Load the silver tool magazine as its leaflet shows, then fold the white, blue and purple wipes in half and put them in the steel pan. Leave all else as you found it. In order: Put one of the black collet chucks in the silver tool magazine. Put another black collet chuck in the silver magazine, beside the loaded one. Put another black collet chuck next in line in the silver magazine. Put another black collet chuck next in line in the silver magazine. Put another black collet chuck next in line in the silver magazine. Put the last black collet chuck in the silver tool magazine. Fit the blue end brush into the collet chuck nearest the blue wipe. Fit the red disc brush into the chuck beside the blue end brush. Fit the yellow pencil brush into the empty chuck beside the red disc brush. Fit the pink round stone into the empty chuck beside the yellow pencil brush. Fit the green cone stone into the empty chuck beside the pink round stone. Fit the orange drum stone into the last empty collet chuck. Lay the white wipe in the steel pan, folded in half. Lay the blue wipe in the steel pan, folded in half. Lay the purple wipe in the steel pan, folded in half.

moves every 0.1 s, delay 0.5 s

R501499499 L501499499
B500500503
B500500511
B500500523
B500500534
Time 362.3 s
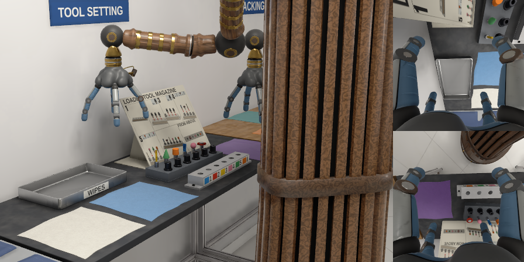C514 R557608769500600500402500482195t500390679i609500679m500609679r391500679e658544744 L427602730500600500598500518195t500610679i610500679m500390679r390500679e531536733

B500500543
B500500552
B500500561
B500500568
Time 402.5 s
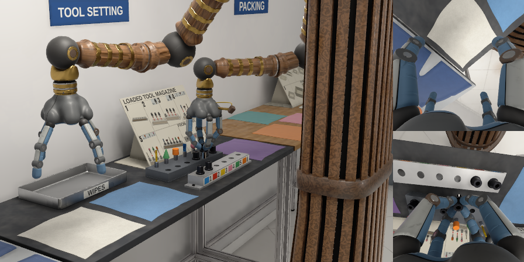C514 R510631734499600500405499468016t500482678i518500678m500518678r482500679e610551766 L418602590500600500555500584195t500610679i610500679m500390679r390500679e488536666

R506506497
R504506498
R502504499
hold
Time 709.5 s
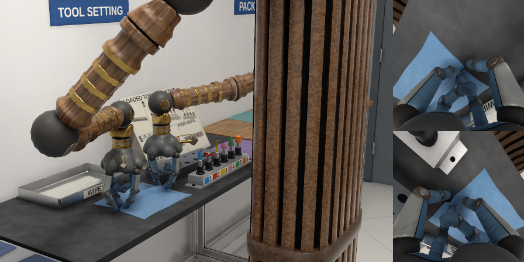C514 R473653689503600500443502418000t500461679i510500679m500474613r477501686e565566731 L443654649500600496442497418000t500540679i510500679m500526613r487500680e421573551

R501501498
hold
hold
Rr505502499
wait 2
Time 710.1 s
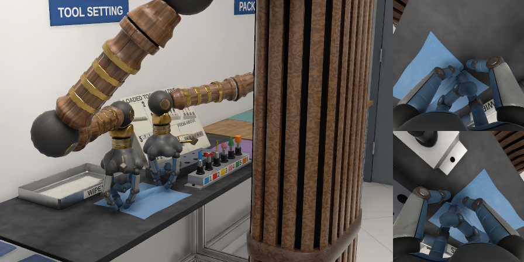C514 R473653689503600500443502418000t500461679i510500679m500474613r480501686e565566731 L443654649500600496442497418000t500540679i510500679m500526613r487500680e421573551

hold
R501500498r505502498
hold
hold
Rr501500500
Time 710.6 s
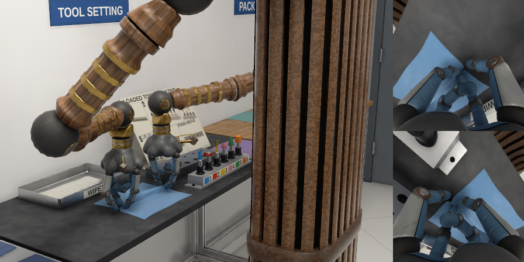C514 R473653689504600500443502418000t500461679i510500679m500474613r481501687e565566731 L443654649500600496442497418000t500540679i510500679m500526613r487500680e421573551

hold
hold
hold
Ri493500496
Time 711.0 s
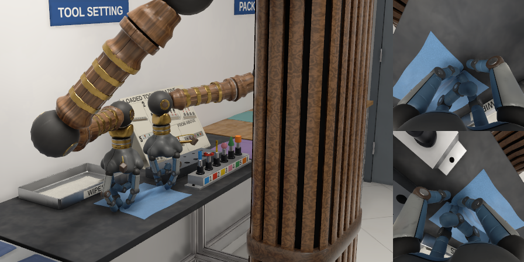C514 R473653689504600500443502418000t500461679i510500679m500474613r486503685e565566731 L443654649500600496442497418000t500540679i510500679m500526613r487500680e421573551

hold
Ri494500496
Ri496500497
Ri497500497
hold
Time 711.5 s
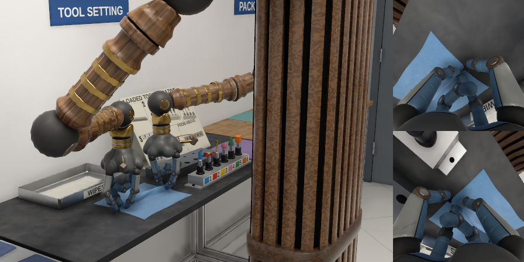C514 R473653689504600500443502418000t500461679i510500679m500474613r486503685e565566731 L443654649500600496442497418000t500540679i510500679m500526613r487500680e421573551

Ri498500498
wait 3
L500501498
L500502498
hold
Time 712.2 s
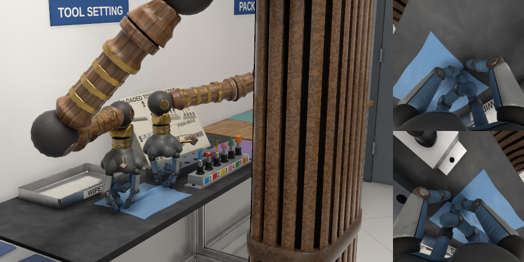C514 R473653689504600500443502418000t500461679i502500673m500474613r485503686e565566731 L443654649500600496442497418000t500540679i510500679m500526613r488500680e421573551

hold
Li493500495r509501494
hold
Li493500495r509501494
L501501499i492500494r510500493
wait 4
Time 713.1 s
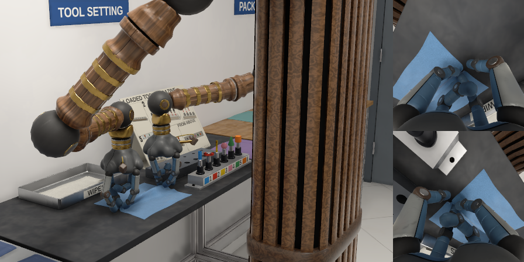C514 R473653689504600500443502418000t500461679i502500673m500474613r485503686e565566731 L443655649500600496442497418000t500540679i509500678m500526613r489500678e421573550

hold
Rr495498502
Rr495497502
Rr494497502
Rr494498502
Rr494497502
Rr495496501
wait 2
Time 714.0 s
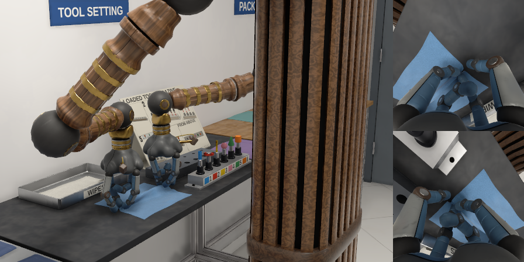C514 R473653689504600500443502418000t500461679i501500672m500474613r483502686e565566731 L443655649500600496442497418000t500540679i509500677m500526613r489500678e421573551

hold
R501499500 L501498499
R501498500 L501497499
R500497499r497498501 L500496499
R500496499r498499501 L500495499e496496501
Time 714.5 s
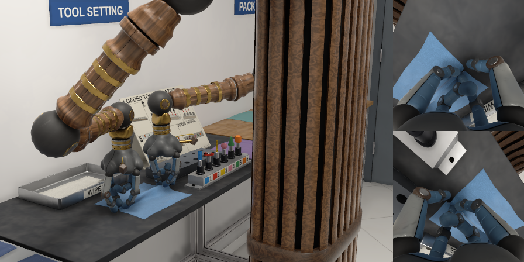C514 R473653689504600500443502418000t500461679i501500672m500474613r481500687e565566731 L443655649500600496442497418000t500540679i509500677m500526613r489500678e421573551

R500495499 L500493498
R501494499 L501493498
R501494499 L501494499
R501494499 L501494499
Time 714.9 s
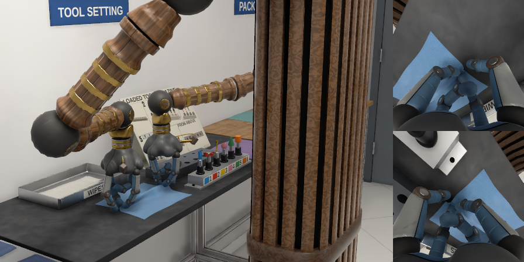C514 R474652689504600500443502418000t500461679i501500672m500474613r478497687e565566731 L443654649500600496442497418000t500540679i509500677m500526613r489500678e420573551

R500495499 L501493499
R500495499 L500494499
R500496498 L500495499
R501497498
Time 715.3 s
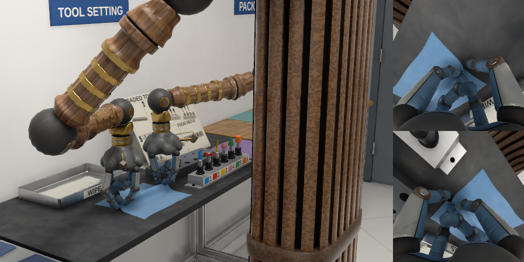C514 R474650689504600500443502418000t500461679i501500672m500474613r476497688e565565731 L443652649500600496442497418000t500540679i509500677m500526613r489500678e419572551

L500498499
hold
hold
hold
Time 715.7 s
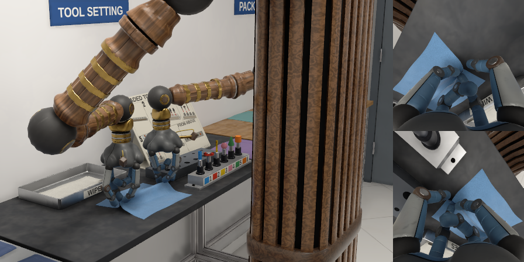C514 R473649689504600500443502418000t500461679i501500672m500474613r476497688e565565732 L443649649500600496442497418000t500540679i509500677m500526613r489500678e419572551

Ri506500501r494502501
Rr494503501
hold
Ri506500501r494502501
